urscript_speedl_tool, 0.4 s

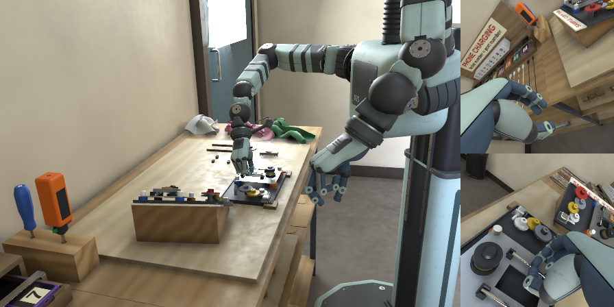R 34 486 1110, 26 96 -9, -37 2 -93, 0, tips 15 32 90, 16 43 91, 5 37 54, -8 35 49. L 154 326 635, 1 100 1, 99 -1 12, 20, tips 12 -23 104, 20 -56 106, 5 -55 105, -8 -34 55. Base. Camera 527, -2 35 94, 100 6 0

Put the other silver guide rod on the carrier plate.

speedl(in_tool([-0.003, 0.004, 0.016, 0.00, 0.01, 0.00]), a=5) # right
rq_move(253) # right
set_thumb([0.000, 0.000, 0.000]) # right
set_index([0.000, 0.000, 0.000]) # right
set_middle([0.000, 0.000, 0.000]) # right
set_ring([0.000, 0.000, 0.000]) # right
speedl(in_tool([0.000, 0.000, 0.000, 0.00, 0.00, 0.00]), a=5) # left
rq_move(191) # left
set_thumb([0.000, 0.000, 0.000]) # left
set_index([0.000, 0.000, 0.000]) # left
set_middle([0.000, 0.000, 0.000]) # left
set_ring([0.000, 0.000, 0.000]) # left
set_base([0.000, 0.000, 0.000])
